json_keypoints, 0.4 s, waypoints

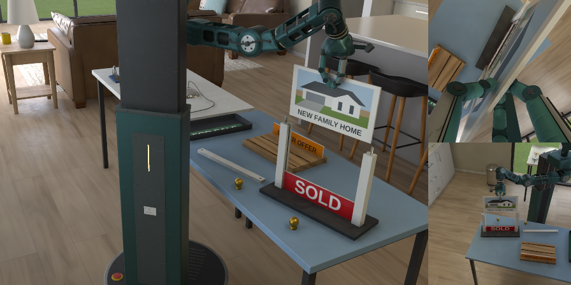R -69 -575 457, 0 -1 -100, -85 53 -1, 0, tips 0 -13 151, 5 3 152, -5 3 151. Base. Camera -1541 -537 890, 89 20 -41, 24 -97 3
{"arm": {"points": [-69.8, -574.6, 577.2, -61.0, -580.8, 457.2, -77.9, -570.2, 457.1], "thumb": [0.0, -13.3, 150.5], "index": [4.8, 2.8, 152.1], "middle": [-5.1, 3.0, 151.1]}, "base": [0.0, 0.0, 0.000]}

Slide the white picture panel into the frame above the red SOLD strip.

{"arm": {"points": [-69.6, -573.5, 574.4, -43.3, -590.6, 454.6, -94.9, -558.2, 454.2], "thumb": [0.0, 14.8, 131.6], "index": [-32.5, -18.8, 113.7], "middle": [29.6, -16.9, 115.5]}, "base": [0.2, 0.0, 0.000]}
